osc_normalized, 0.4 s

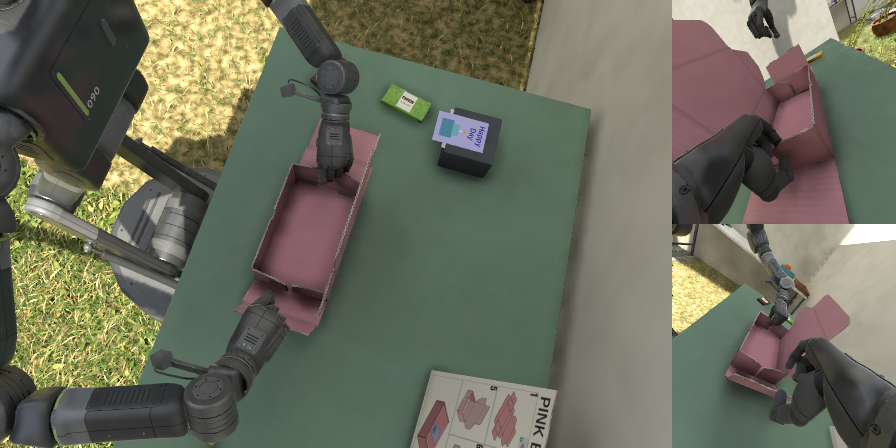R 405 -268 181, 1 24 -97, 15 96 24, 21, tips 16 22 106, 17 72 108, 6 44 74, -10 41 66, -22 39 60. L 407 90 38, 1 -30 -96, -30 91 -28, 0, tips 17 -37 105, 19 -51 108, 6 -45 63, -10 -43 56, -22 -42 51. Base. Camera 544 -383 1153, -7 32 -94, 96 29 3

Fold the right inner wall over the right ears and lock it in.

[0.003, 0.003, -0.003, 0.000, 0.000, 0.000, 0.48, 0.006, -0.026, 0.050, 0.000, 0.043, 0.060, -0.003, 0.006, 0.073, 0.000, 0.000, 0.000, 0.000, 0.000, 0.000, 0.000, 0.000, 0.000, 0.000, 0.000, 0.000, 1.00, 0.003, 0.005, 0.006, 0.001, 0.002, -0.006, 0.000, 0.000, 0.000, 0.000, 0.000, 0.000, 0.000, 0.000, 0.000, 0.000, 0.000, 0.000]
